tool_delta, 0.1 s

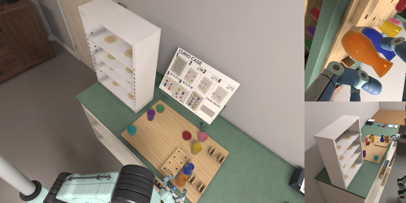R 189 1007 165, 61 55 58, 39 -84 38, 70, tips 0 28 102, 44 25 147, -44 25 146. Base. Camera 1071, 5 82 57, 100 -7 0

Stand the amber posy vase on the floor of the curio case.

R500496526500500500499t500500499i500500500m500500500 B500500500
